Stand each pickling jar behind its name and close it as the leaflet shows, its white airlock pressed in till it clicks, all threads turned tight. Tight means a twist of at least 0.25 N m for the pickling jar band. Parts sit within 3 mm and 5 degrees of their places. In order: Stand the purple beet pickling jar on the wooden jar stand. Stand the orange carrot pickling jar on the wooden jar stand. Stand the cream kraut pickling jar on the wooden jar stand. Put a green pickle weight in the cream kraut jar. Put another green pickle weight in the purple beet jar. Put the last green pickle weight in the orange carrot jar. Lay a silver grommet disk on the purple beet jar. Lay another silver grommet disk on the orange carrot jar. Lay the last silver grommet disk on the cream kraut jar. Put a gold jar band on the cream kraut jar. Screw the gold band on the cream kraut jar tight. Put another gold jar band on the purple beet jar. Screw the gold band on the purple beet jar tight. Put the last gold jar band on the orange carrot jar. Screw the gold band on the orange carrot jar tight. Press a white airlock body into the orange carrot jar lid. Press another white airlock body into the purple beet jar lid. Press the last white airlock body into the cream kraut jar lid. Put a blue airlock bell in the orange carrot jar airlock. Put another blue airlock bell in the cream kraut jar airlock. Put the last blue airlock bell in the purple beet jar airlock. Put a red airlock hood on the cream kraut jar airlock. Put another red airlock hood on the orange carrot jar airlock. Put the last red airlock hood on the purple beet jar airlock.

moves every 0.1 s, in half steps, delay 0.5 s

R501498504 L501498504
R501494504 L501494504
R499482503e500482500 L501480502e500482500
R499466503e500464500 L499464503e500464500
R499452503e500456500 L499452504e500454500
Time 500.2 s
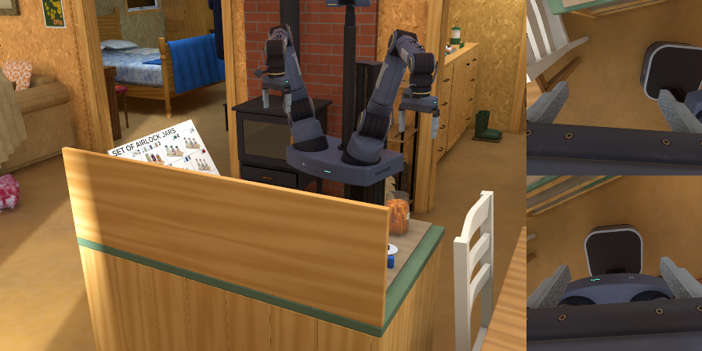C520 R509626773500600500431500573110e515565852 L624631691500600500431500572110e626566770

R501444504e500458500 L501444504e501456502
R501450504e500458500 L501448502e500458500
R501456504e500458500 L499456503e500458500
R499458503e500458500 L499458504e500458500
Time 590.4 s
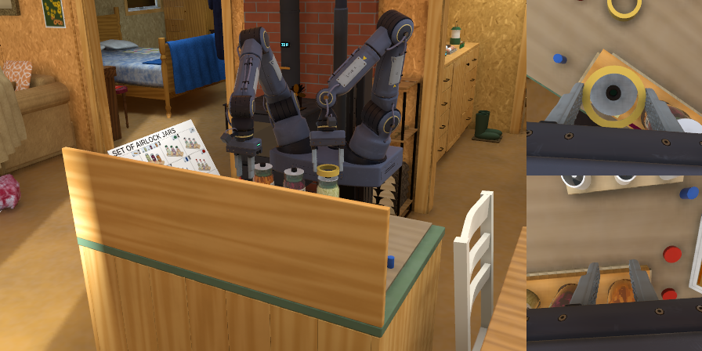C520 R480657673500600500414500551035e490556739 L548654670499594466400500502072e604545703

L501510502
L501510502
L501510502
L500510500
L500510500
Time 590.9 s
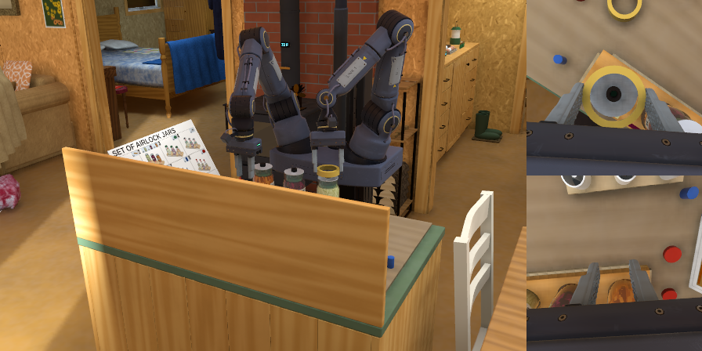C520 R480657673500600500414500551035e490556739 L548654670499594466400500502072e604545702

L501510502
L501510502
L500496500
hold
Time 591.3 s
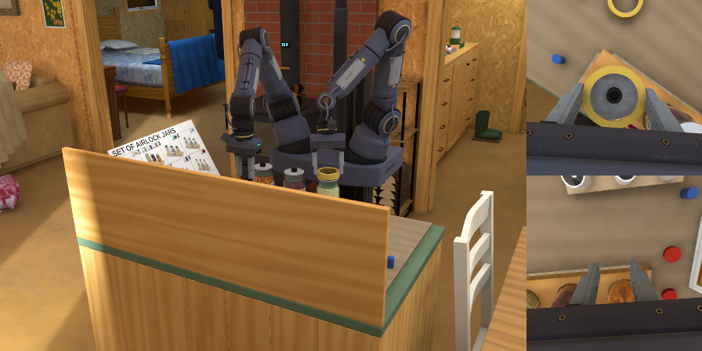C520 R480657673500600500414500551035e490556739 L548657670500594466400500502072e602545701

hold
L501500502
hold
hold
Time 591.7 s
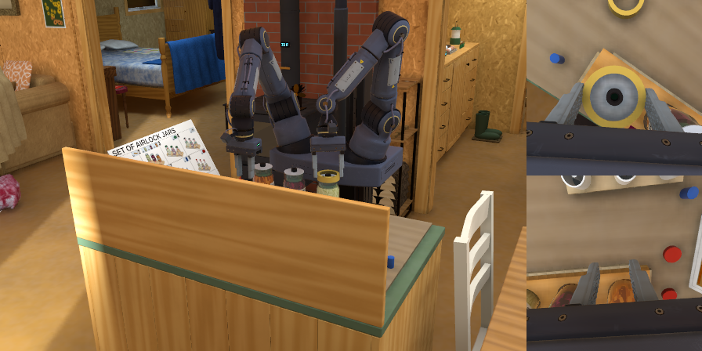C520 R480657673500600500414500551035e490556739 L548659669499594466400500502072e600546700

hold
L501498502
L502496503
hold
L499500503
L499506503
L501508502
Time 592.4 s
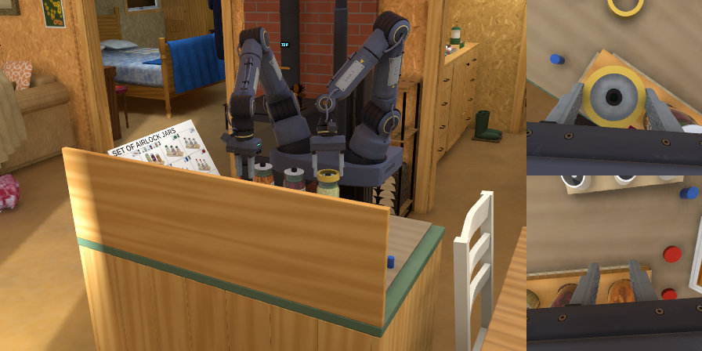C520 R480657673500600500414500551035e490556739 L548658669500594466400500502072e601545701

L501510502
L501510502
L501510502
L501498502
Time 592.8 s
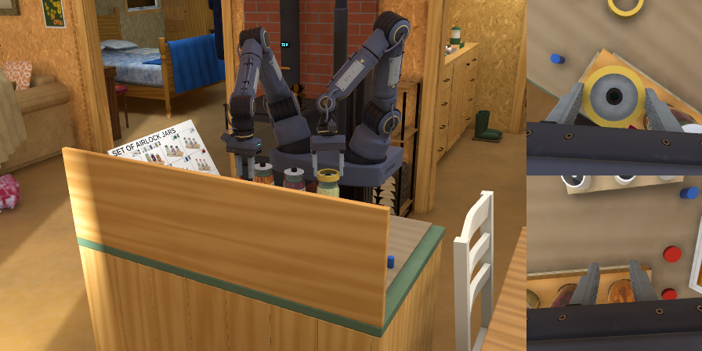C520 R480657673500600500414500551035e490556739 L548658669499594466400500502072e601545701

hold
hold
hold
hold
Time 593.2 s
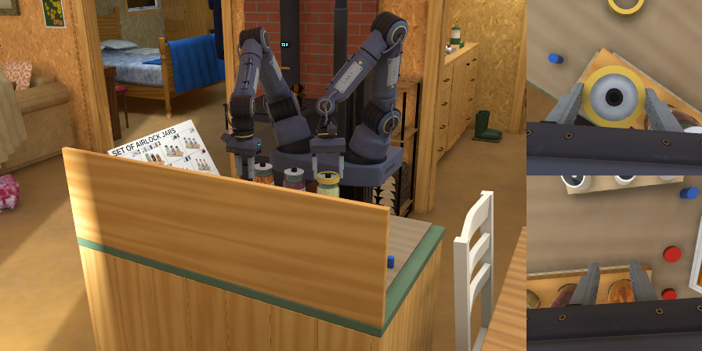C520 R480657673500600500414500551035e490556739 L548660669500594466400500502072e599546700

hold
L501498502500500500514
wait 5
L501500502
L501500502507496500500
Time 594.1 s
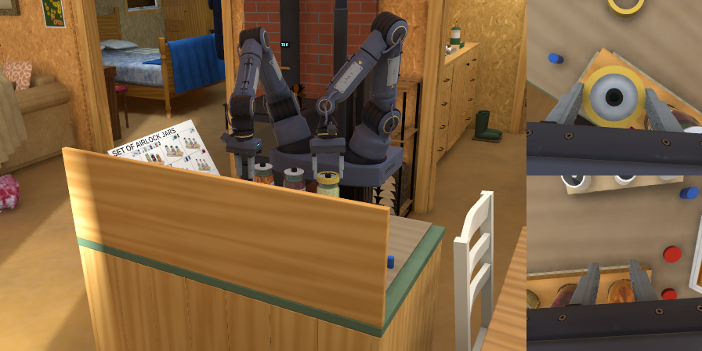C520 R480657673500600500414500552035e490556739 L548660670500594466400500502072e599546700

L502500503517488502500
L502500503522482501500
L502500503523480500500
L500500504523480503500
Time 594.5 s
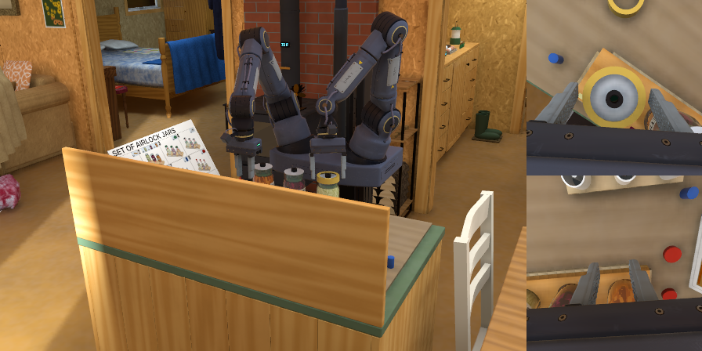C520 R480657673500600500414500551035e490556739 L548660669500594466400500502086e599546700

L500500504524480505500
L500500504524482505500
L500502504524482505500
L499502503516486504500
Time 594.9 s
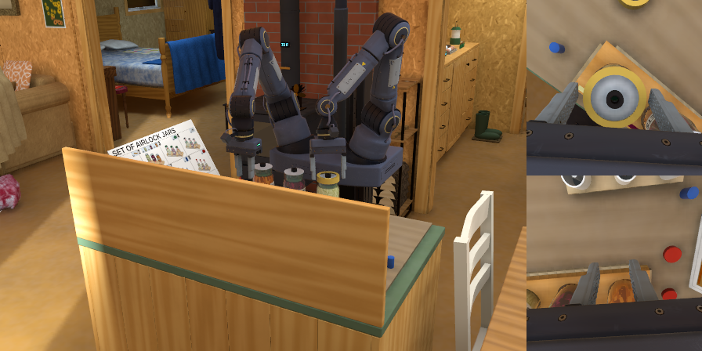C520 R480657673500600500414500551035e490556739 L549660670501597475400500494086e600546698

L499500503508494502500
hold
hold
hold
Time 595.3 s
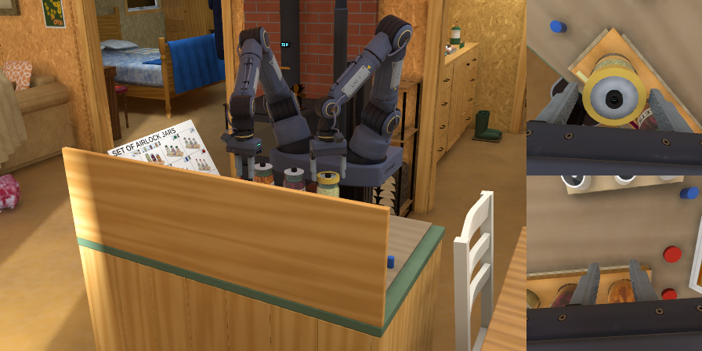C520 R480657673500600500414500551035e490556739 L549660670501600495402500478086e601548695

hold
hold
L502500503
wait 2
L501498502499500498460
L502498503499500498460
L500498504500500500460
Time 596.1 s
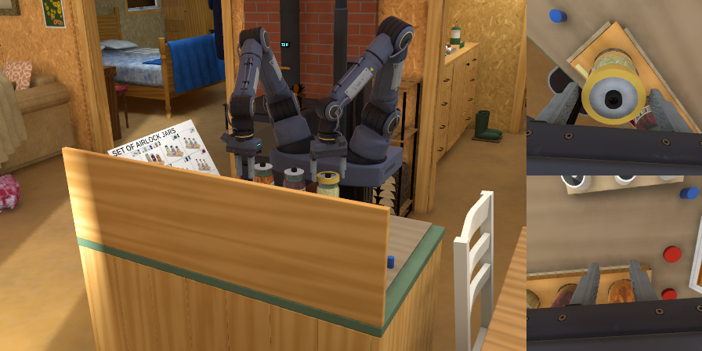C520 R480657673500600500414500551035e490556739 L548661670499600500403500474086e602549693

hold
L501500502500506500500
L501500502500544500500
L501500502500586500460
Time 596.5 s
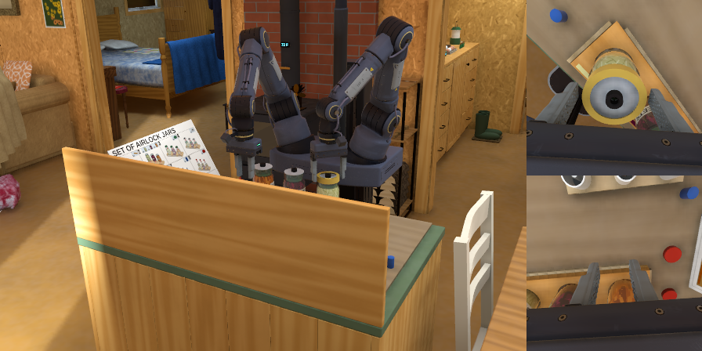C520 R480657673500600500414500551035e490556739 L549661671500600500403500474086e602549693

L501500502500606500490
L501500502500610500490
L501500502500612500490
L501500502501612502500
